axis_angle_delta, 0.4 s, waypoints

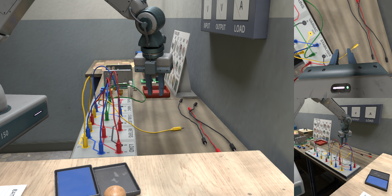R 596 106 128, 4 23 -97, 99 -15 0, 26. Base. Camera 695 -800 354, -13 96 -26, 99 14 -1

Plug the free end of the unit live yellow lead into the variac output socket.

position: 4.0 -1.0 -5.5; rotation: 0.75 -0.24 -0.62 30.6
base: 0.0 0.0 0.0
